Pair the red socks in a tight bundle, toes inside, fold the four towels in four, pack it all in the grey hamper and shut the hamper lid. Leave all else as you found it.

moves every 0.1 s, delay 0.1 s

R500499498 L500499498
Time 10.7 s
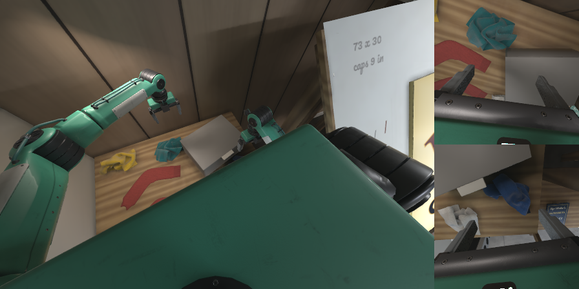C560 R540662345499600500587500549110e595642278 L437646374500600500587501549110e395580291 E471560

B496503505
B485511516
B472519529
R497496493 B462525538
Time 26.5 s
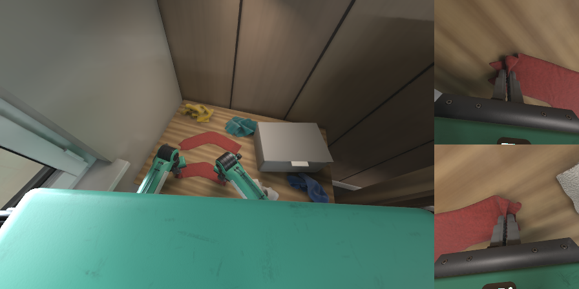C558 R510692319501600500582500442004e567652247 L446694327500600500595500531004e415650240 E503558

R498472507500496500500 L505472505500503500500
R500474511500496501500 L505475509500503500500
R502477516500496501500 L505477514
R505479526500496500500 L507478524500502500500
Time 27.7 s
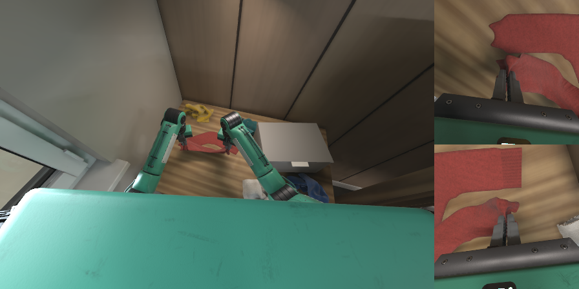C558 R515671356501600499590499457004e564643280 L454673361500600499597500524004e423645277 E503558

R506500533501497500500 L507500531
R506501532 L507501530
R506503532501498500500 L507502529
R506504531501497501500 L506503528
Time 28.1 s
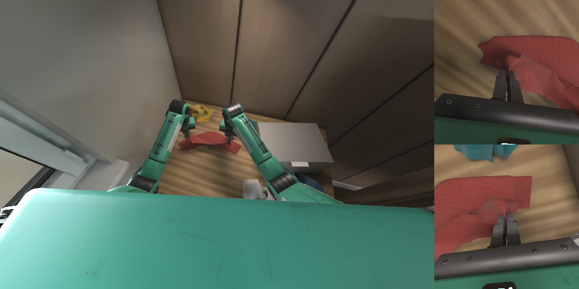C558 R517672371501600500591499459004e563637290 L457674375500600499597501524004e428641288 E503558

R506504527 L506504525
R504503516500499500500 L504502516
hold
hold
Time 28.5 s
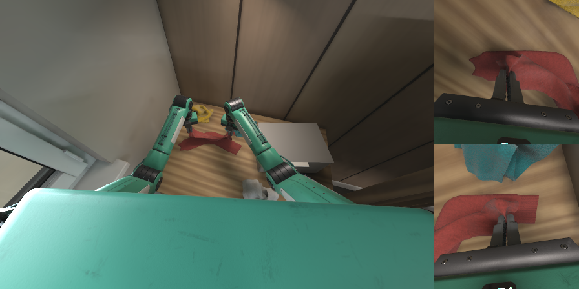C558 R519674380500600499592500462004e561632297 L458675383500600499597501524004e431636296 E503558

hold
hold
hold
hold
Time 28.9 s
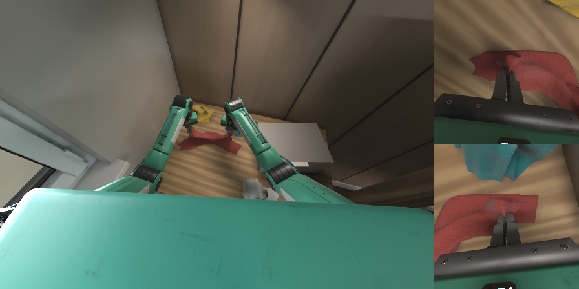C558 R519673380500600500592500462004e561632298 L458675383500600500597500524004e431636296 E503558

hold
R500490508 L501491508
R501483517 L501484516
R501485519 L501485518
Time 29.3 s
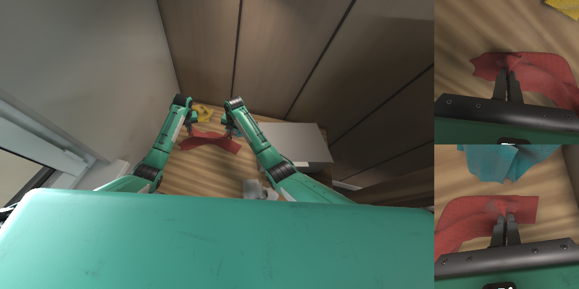C558 R519671383500600500592500462004e561631299 L458673386500600500597500524004e431636298 E503558

R502495513 L501495514
R502507508 L501506509
R503516504 L500515505
R503521499501501500500 L499521500501499500500
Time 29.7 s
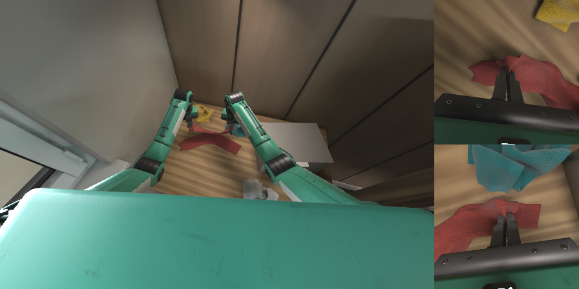C558 R519671388500600500592500462004e559626304 L458673391500600499597501524004e433631303 E503558

R502521495501503500500 L499521496501497499500
R501522489500504500500e502506493 L499521489500495499500
R501521485500505500500 L498521485500495500500
R501520482501505500500 L497520482500495501500
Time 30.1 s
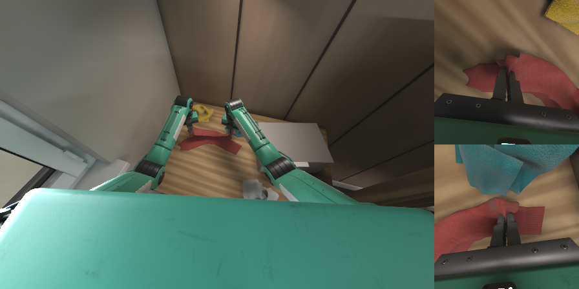C558 R520681386500600500591499458004e559628301 L458682389501600500596500528004e433633300 E503558

R500518481501504500500 L496519482500495500500
R501517480500504500500 L496517481501496500500
R501516480500504500500 L496516480500496500500
R501515479500504500500 L497514479500496500500
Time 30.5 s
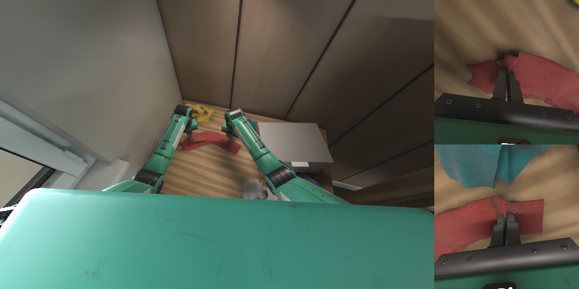C558 R520689378500600500588500452004e561634295 L456690382500600500594500534004e432638293 E503558

R500513479500504500500 L497512480500496500500
R500507485 L498507486
L499502494
R500499499
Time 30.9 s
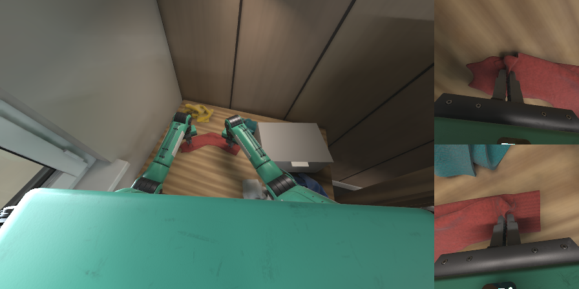C558 R520693372500600500585500448004e562638288 L455695376500600500592500539004e431642286 E503558

R500500500
hold
hold
hold
R499499496 L501499494
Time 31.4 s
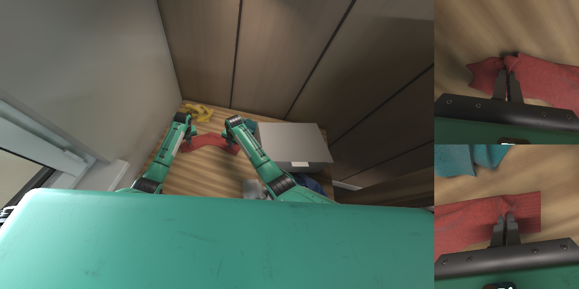C558 R520693372500600500585500448004e562638288 L455695375500600500592500538004e431642286 E503558

R497499493 L501500490
R497499492 L501500490
R498500494 L501500492
R499502497 L501502495
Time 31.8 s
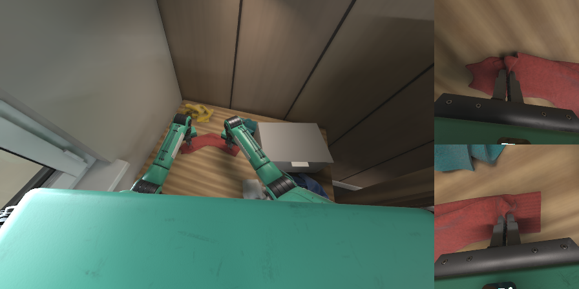C558 R519693370500600500585500448004e562639287 L456695373500600500592500538004e431643283 E503558

R500503498 L501504497
R500502499
hold
hold
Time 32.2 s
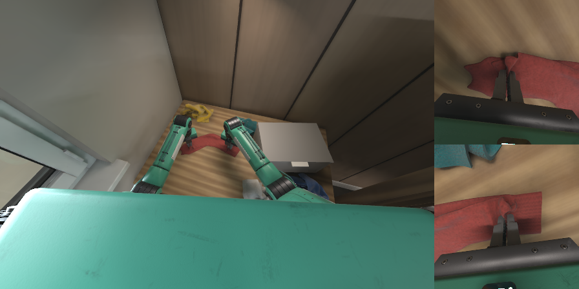C558 R519694369500600500585500448004e562640286 L456696372500600500592500538004e431644282 E503558

hold
R502500498500500500510 L499500498500500500510
R504500497500500500519 L497500497500500500518
R505500496 L495499497
R504499496500500500509 L495499497500500500509
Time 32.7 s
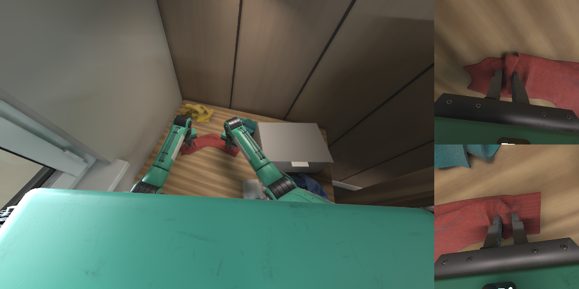C558 R520694369501600500585499448023e562640286 L455696371500600500592500538022e430644282 E503558

R504499496 L495499497
R504499497500500500509 L496499497500500500510
R505499497 L496499497
R505499497500500500509 L496499497500500500509
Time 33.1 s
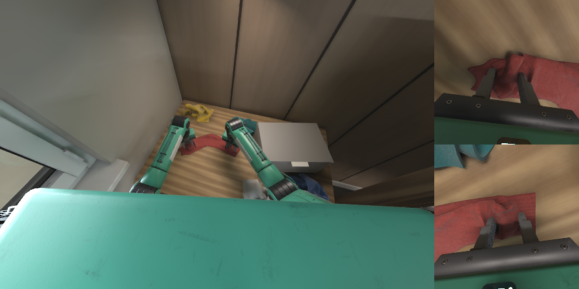C558 R521694368501600500585499448041e564640284 L453696370500600500592500539041e429644281 E503558

R505500497 L496499497
R504499497 L496499498
R503496497 L498496498
R501491498 L499491499
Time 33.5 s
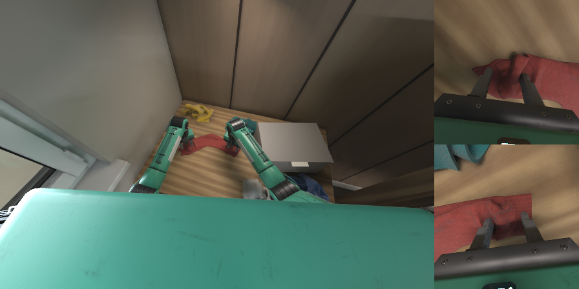C558 R523694367501600500585500448050e565641283 L452696370500600500592500539050e428645280 E503558

R500484499 L500483499e496498504
R500478499 L500477499
R500477499 L500477499
R500479499 L501480499
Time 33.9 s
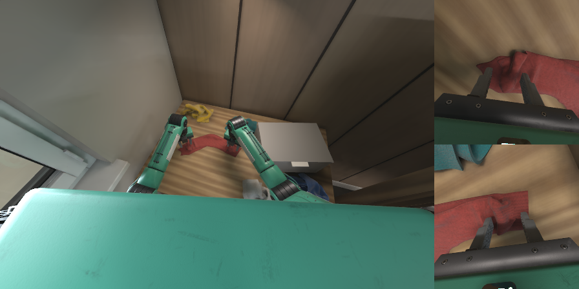C558 R523688367501600500585499448050e566641284 L451690370500600500592500539050e426644280 E503558

R500487500 L501487499
hold
hold
R501498499 L500499499
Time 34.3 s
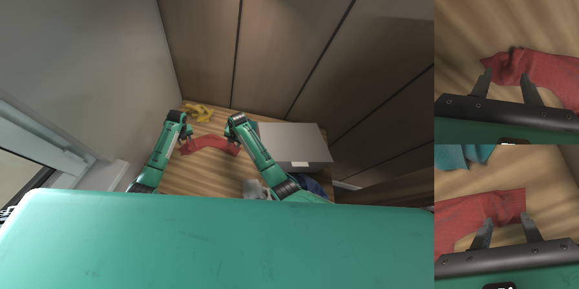C558 R523683367501600500585499448050e566640285 L451685370500600500592500539050e426644281 E503558

hold
hold
R500500499
R502490495500500500507 L499501496501500499514
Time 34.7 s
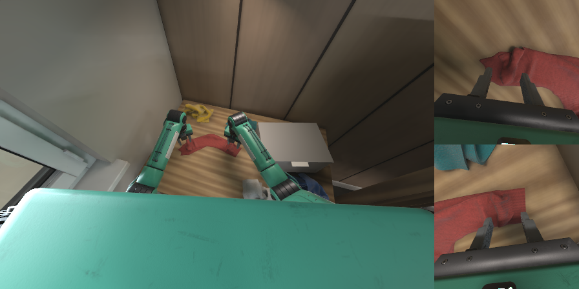C558 R523683367501600500585499448050e566640284 L451685370500600500592500539050e426644281 E503558

R507473489e510501498 L498503490501499498500
R513464482501499500509e516502494 L497505487501499497519
R517467476502498500500e519504488 L498506490501499498500
R520474472504496499500 L499507494501499499500
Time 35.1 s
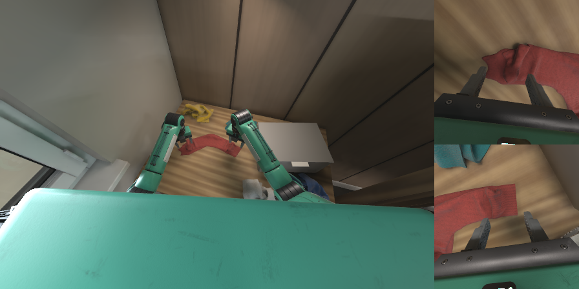C558 R527673362501600501586500449060e569641283 L450687366503600501592497539071e425645278 E503558

R524479470505494498500 L500507496
R527483466506492498500 L500508497
R529486463506492498500 L500508498
R529488461506492498500 L500507498
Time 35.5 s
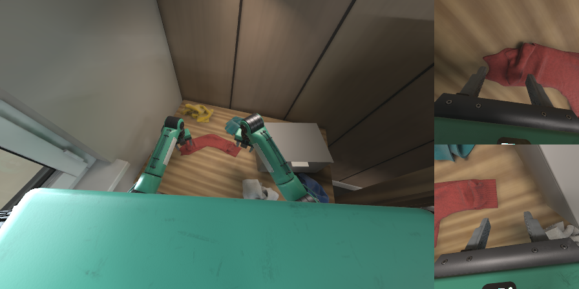C558 R537664349502600510590502457060e581644273 L450690365504600501591496540071e425646275 E503558

R528490461506492498500 L500506498
R527492461505492497500 L500507499
R526494462504493497500 L500507500
R524495462504493498500 L500506500
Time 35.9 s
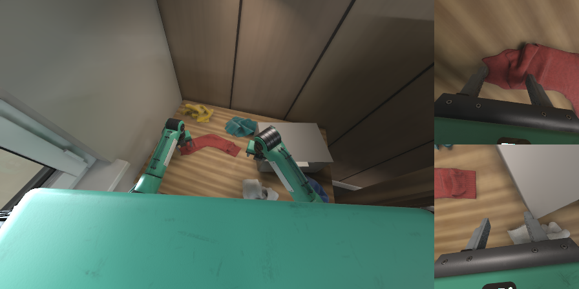C558 R548660334504598518595502468060e596645258 L450693365504600501592496540071e425646275 E503558

R524495461503493498500 L500505499
R524495459503493497500 L500505499
R523497458503493497500e538481460 L500505499
R517498467502494498500 L500504500
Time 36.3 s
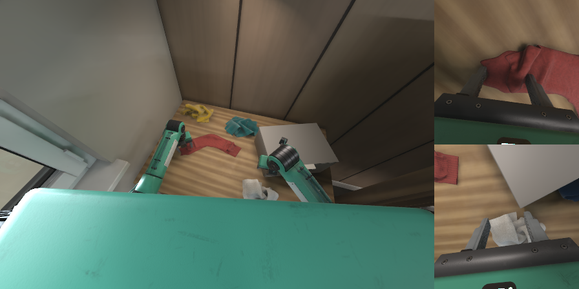C558 R558659318505597524598501478060e610641241 L450696365504600501592496540071e425646275 E503558

R508499484
R501500496
R499500500500500500500
L499500499
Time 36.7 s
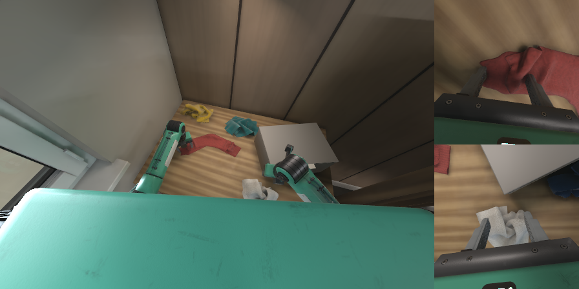C558 R561659312505597525598500482060e618636233 L450697365504600501592496540071e425646275 E503558

hold
R499499499
hold
L500501499
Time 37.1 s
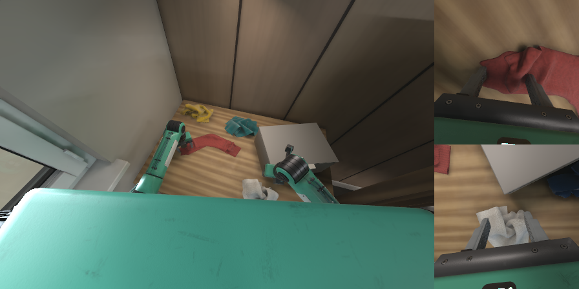C558 R561658312505597526598500482060e618636233 L450697365504600502592496540071e425647275 E503558

L501502500500500500492
L502502500
L504502501500500499484
L504502501
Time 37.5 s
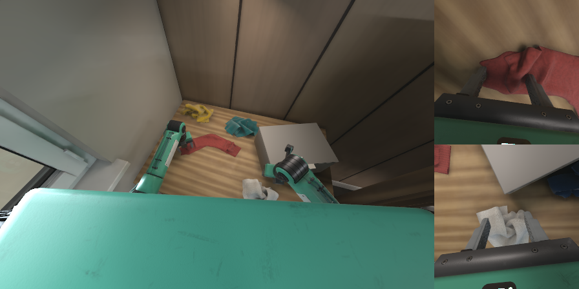C558 R561658312505597526598500482060e618636233 L450697366503600502592496540071e426646275 E503558

L504502501500500499476
L504502500
L504501500500500500492
L504501500
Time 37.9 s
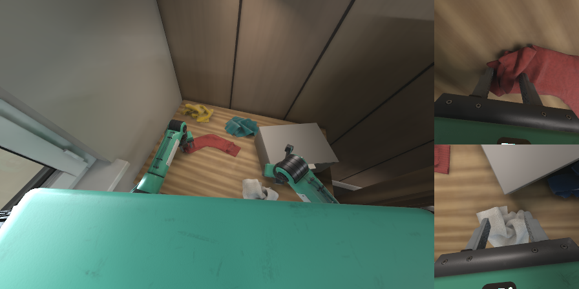C558 R561659312505597526598500482060e618636233 L452697367504600502592496540039e426646276 E503558

L504502500500500500492
L504502500
L504502500500500500492
L504502500
